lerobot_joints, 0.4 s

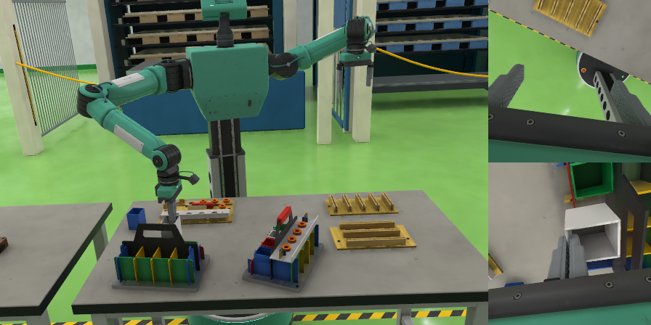R joints 87 49 -112 91 -92 67 -24, 608 -322 169, -2 -1 -100, 92 -39 -1, 2. L joints 15 109 2 125 115 -93 34, 378 438 500, 0 0 -100, 0 -100 0, 110. Torso joints 839. Base. Camera 1919 -369 815, -92 21 -34, 24 97 -5
{"right_j1.pos": 87.1, "right_j2.pos": 48.7, "right_j3.pos": -111.5, "right_j4.pos": 91.1, "right_j5.pos": -92.5, "right_j6.pos": 67.4, "right_j7.pos": -24.0, "right_grip.pos": 2, "left_j1.pos": 14.6, "left_j2.pos": 109.3, "left_j3.pos": 2.2, "left_j4.pos": 125.2, "left_j5.pos": 115.3, "left_j6.pos": -92.8, "left_j7.pos": 33.7, "left_grip.pos": 100, "t1.pos": 839.4, "forward.pos": 0.0, "left.pos": 0.0, "turn_left.pos": 0.0}

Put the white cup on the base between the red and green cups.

{"right_j1.pos": 86.1, "right_j2.pos": 47.5, "right_j3.pos": -112.1, "right_j4.pos": 88.6, "right_j5.pos": -92.5, "right_j6.pos": 65.7, "right_j7.pos": -25.6, "right_grip.pos": 0, "left_j1.pos": 14.8, "left_j2.pos": 109.0, "left_j3.pos": 1.7, "left_j4.pos": 125.5, "left_j5.pos": 114.9, "left_j6.pos": -92.6, "left_j7.pos": 33.8, "left_grip.pos": 100, "t1.pos": 842.7, "forward.pos": 0.0, "left.pos": 0.0, "turn_left.pos": 0.0}
